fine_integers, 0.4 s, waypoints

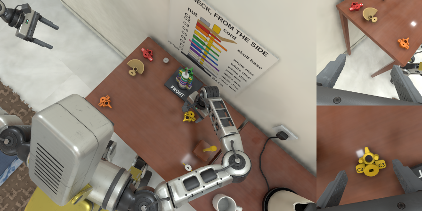R 439 -252 66, -23 11 -97, 43 90 0, 80. L 443 408 246, 18 -66 -73, -96 -27 0, 80. Base. Camera 182 -200 1117, 21 10 -97, 43 -90 0
43948,-25220,6608,-6392,-28128,-818,7978,44315,40840,24616,20473,-15561,8034,7962,0,0,0

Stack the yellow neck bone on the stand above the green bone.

43834,-25240,1562,-6375,-28132,-823,7978,44310,40833,24625,20470,-15565,8037,7962,-1,-1,2
